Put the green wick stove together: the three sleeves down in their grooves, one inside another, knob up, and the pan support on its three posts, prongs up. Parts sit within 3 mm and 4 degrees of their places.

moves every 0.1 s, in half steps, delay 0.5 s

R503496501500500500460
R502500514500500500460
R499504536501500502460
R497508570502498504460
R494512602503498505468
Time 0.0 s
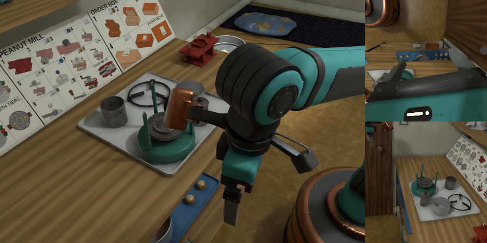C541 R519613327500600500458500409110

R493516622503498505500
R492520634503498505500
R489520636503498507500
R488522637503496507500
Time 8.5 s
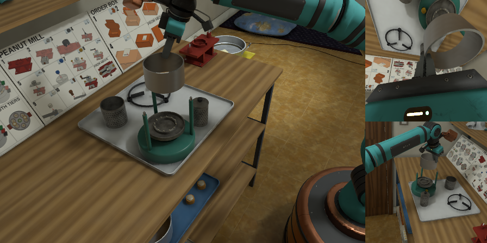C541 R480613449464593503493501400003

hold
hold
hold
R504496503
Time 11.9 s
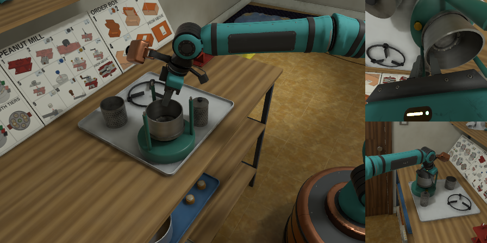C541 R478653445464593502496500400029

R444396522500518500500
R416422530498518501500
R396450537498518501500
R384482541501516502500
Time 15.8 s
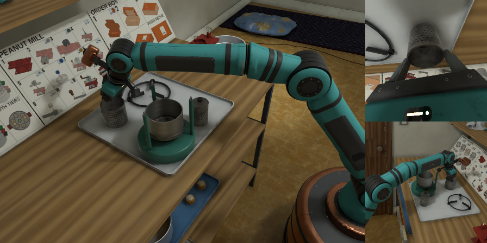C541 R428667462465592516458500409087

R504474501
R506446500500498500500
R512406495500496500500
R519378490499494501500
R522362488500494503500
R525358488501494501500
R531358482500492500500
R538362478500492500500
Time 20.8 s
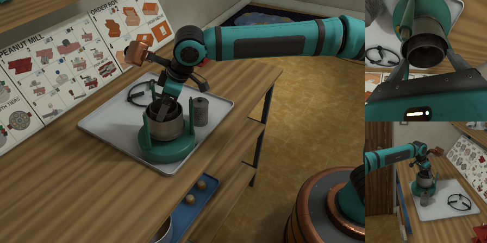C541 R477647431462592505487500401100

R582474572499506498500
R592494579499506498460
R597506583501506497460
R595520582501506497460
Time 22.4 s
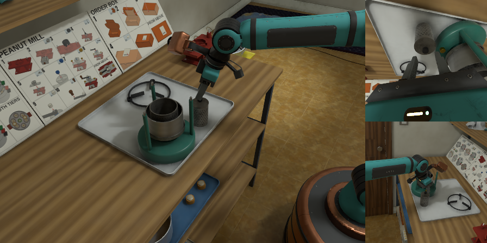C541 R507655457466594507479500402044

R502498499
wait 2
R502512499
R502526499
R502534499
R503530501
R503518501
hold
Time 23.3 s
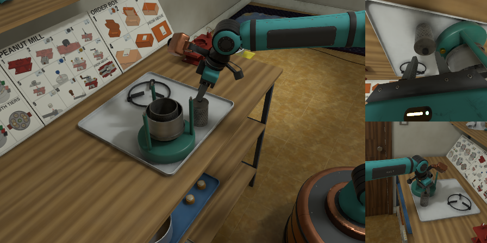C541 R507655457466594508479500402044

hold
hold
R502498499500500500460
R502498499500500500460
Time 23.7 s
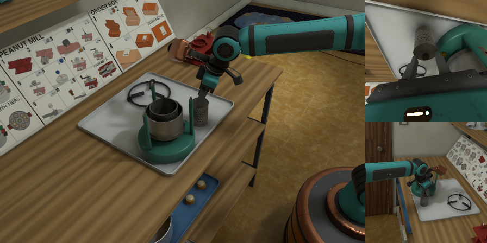C541 R507661457466594508479500402044

R502498499500500500465
R503498501
hold
hold
hold
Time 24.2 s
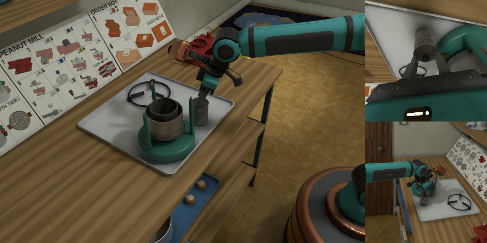C541 R507662457466594508479500402036

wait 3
R503478501
R503452501
R502416499
R502390499498498501500
R502372499
R500366500500496500500
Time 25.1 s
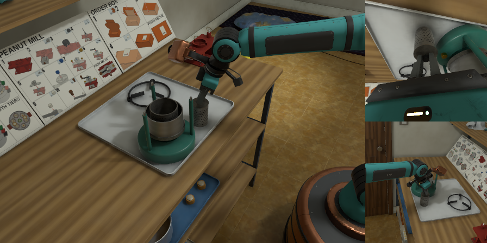C541 R507661457466594507479500402017

R498364497
R491366489500496500500
R475372476501494502500
R459384462500492500500
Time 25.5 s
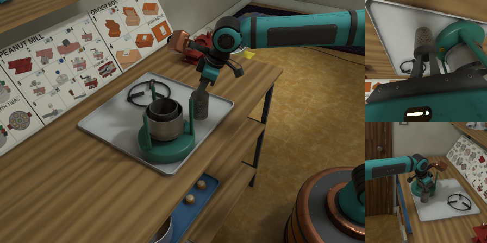C541 R507651457466594507479500402017

R439404446500490500500
R426424431500488500500
R415448420498488501500
R410468416498488501500
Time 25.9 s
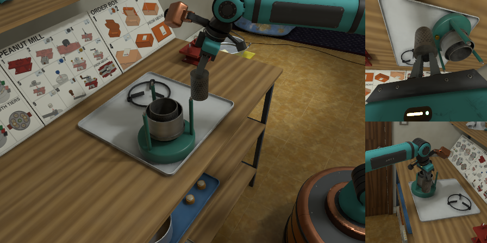C541 R507628456466594507481500402017

R416486423498490501500
R426494433500490500500
R445496449500492500500
R463496465
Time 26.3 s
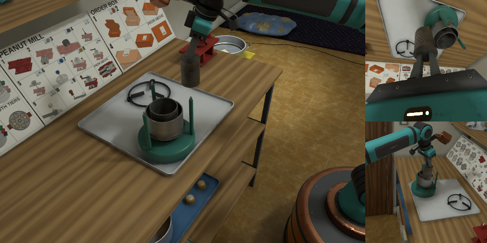C541 R498611448466594505486500401017

R480496481499496503500
R494496492
hold
hold
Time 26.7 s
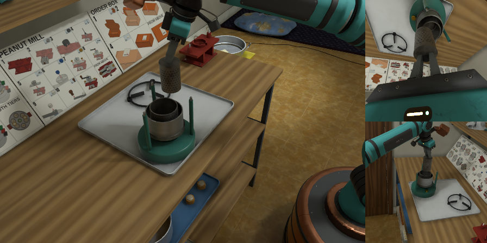C541 R483608435466594503493500400017

hold
hold
hold
R503496503
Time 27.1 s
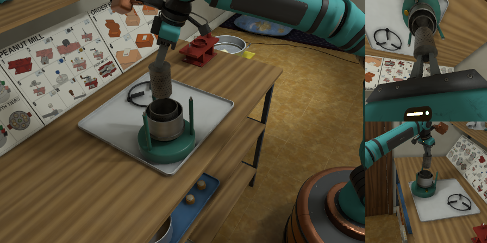C541 R478607430465594502495500400017

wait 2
R503518501
R503544501
R503576501
R503596503
R505606502
R505606502
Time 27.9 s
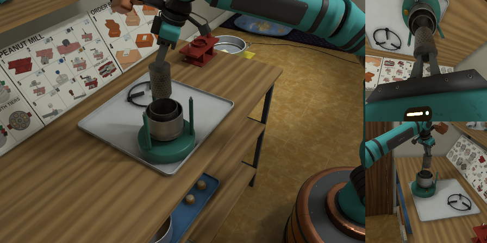C541 R478607431465594502496500400017

R504592500
R504572500
R504550500
R503534501
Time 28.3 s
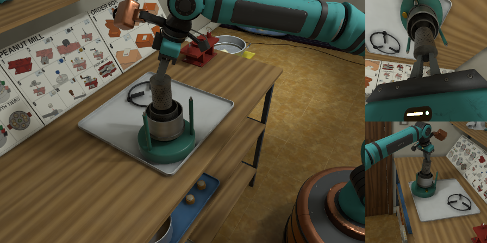C541 R477621431465594502496500400017

R503524501
R503520501
hold
hold
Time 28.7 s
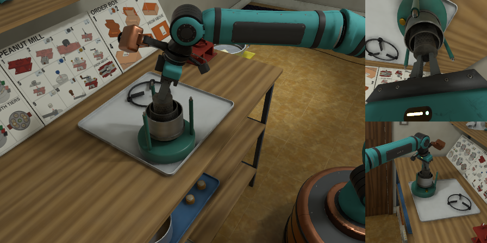C541 R478636431465594502496500400017

hold
R503500501499500498517
hold
hold
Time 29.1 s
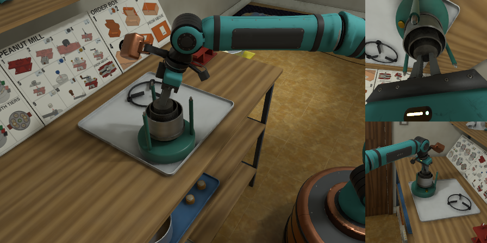C541 R478641431465594502496500400017

hold
hold
hold
R503498501
hold
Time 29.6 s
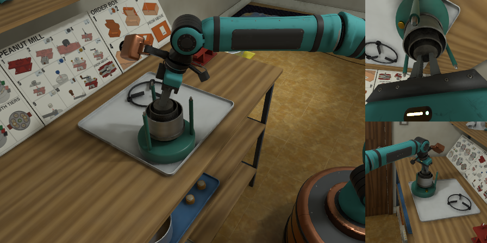C541 R478641431465594501496500400017

R503492501
R503472501500502500500
R501450508501506502500
R496432535501518502500
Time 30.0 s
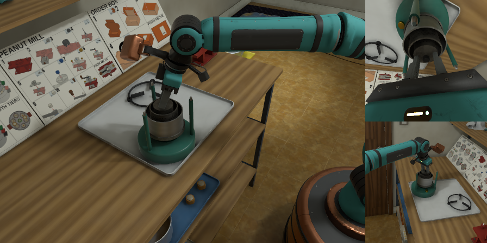C541 R478642431465594501496500400034

R489430567501530502500
R483444596499540503500
R479464613500546504500
R476486625502548503500
R476502631502548503500
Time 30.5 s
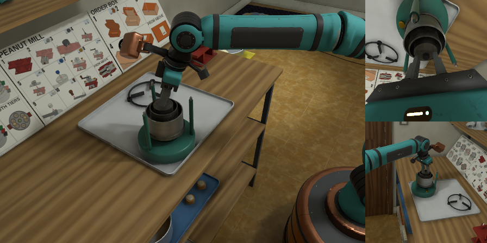C541 R477639431466594502494500400034

R476526633503544503500
R478548629503538503500
R481574618502528501500
R482592604502520501500
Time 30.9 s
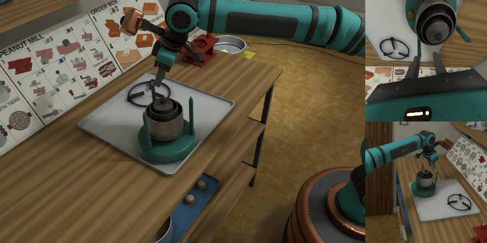C541 R475629444465593508474499403034

R484608591
R486614579
R487620574
R487620570
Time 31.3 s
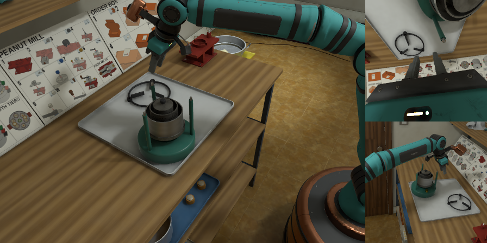C541 R470632466467593518450499413034

R489610564
R493596554
R494572541
R497550528
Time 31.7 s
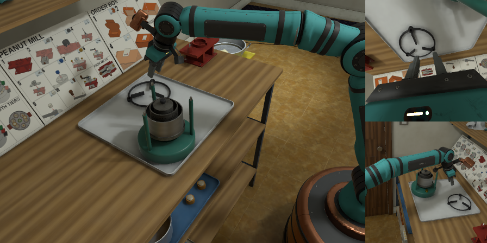C541 R467649482469593521443499418034

R498526515
hold
hold
hold
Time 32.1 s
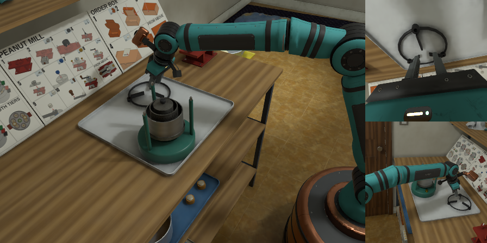C541 R464669493469593521443499418034

hold
hold
hold
hold
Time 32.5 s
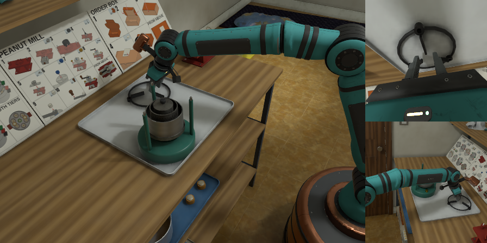C541 R464676497469593521443499418034

hold
R501514498
R501530498
R501540498
R503538499
R503524499
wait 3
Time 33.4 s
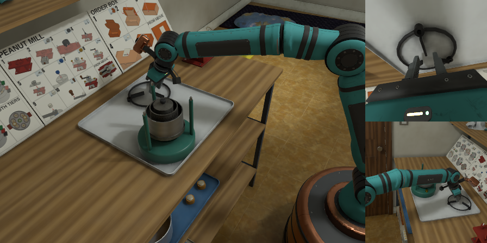C541 R464678497468592521443500418034

R503496499500500500466
hold
hold
hold
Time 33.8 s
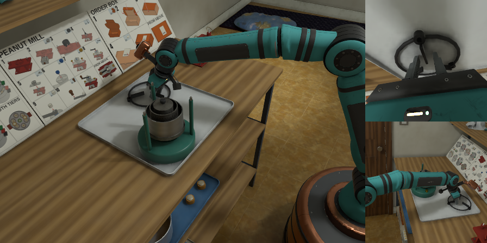C541 R464683497469592521443500418034

hold
hold
hold
hold
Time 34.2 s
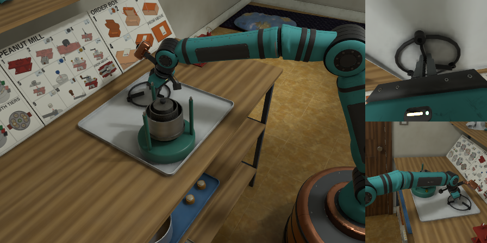C541 R464683497469593521443500418006

R501474498
R504448493
R509410482
R515384469
R516368458
R517364457502500501500
R517362457
R518364455
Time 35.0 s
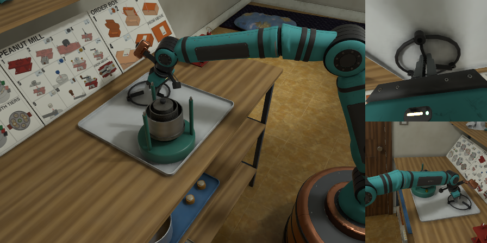C541 R464681496469593521443500418006

R520366449500498500500
R523370439500494500500
R528382423501488503500
R531396409501482503500
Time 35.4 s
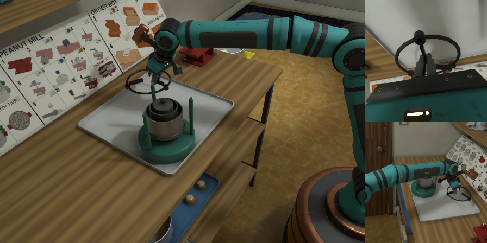C541 R466661490469593521443500418006

R537416393501476503500
R542434383500470500500
R544458373500466500500
R546474367499462502500
